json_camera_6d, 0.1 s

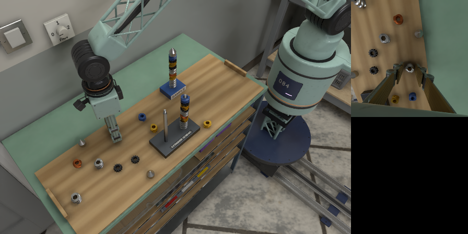R -226 53 985, 0 60 80, -43 -72 54, 42. Camera 858, 0 -60 -80
{"arm": {"position": [-0.226, 0.053, 0.985], "rotation": [-0.901, 0.349, -0.259, -0.435, -0.722, 0.539], "gripper": 0.042}}

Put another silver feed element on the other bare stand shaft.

{"arm": {"position": [-0.226, 0.052, 0.985], "rotation": [-0.901, 0.349, -0.259, -0.435, -0.722, 0.539], "gripper": 0.022}}
